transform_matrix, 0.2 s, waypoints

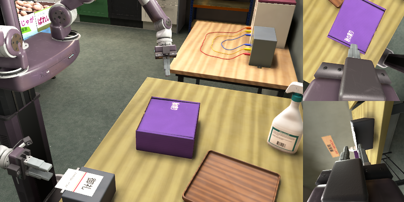R 313 -394 967, 99 2 -11, -11 -1 -99, 30. L 556 189 1092, 27 -52 -81, -93 -36 -8, 0. Base. Camera 833 -945 1659, -25 82 -52, 95 30 2
right matrix: 0.025 -0.112 0.993 0.313 -1.000 -0.012 0.023 -0.394 0.009 -0.994 -0.112 0.967; gripper: 0.030
left matrix: 0.245 -0.931 0.271 0.556 -0.776 -0.356 -0.521 0.189 0.582 -0.083 -0.809 1.092; gripper: 0.000
base: 0.000 0.000 0.000

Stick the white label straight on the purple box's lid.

right matrix: 0.025 -0.112 0.993 0.313 -1.000 -0.013 0.023 -0.393 0.010 -0.994 -0.112 0.967
left matrix: 0.244 -0.931 0.272 0.556 -0.775 -0.356 -0.522 0.189 0.583 -0.083 -0.808 1.092
